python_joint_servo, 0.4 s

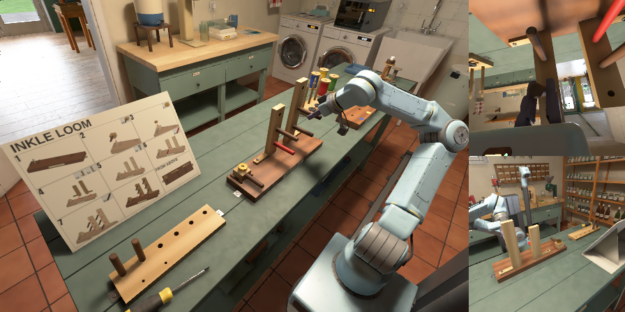R joints 92 59 132 114 -97 94 13, 438 -153 180, 65 -1 -76, 0 100 -1, 14. Torso joints 274. Camera 140 576 601, 51 -57 -65, -72 -70 5
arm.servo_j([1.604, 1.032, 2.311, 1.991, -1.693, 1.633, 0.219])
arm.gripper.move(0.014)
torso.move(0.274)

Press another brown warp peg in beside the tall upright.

arm.servo_j([1.579, 1.024, 2.282, 1.970, -1.701, 1.619, 0.220])
arm.gripper.move(0.000)
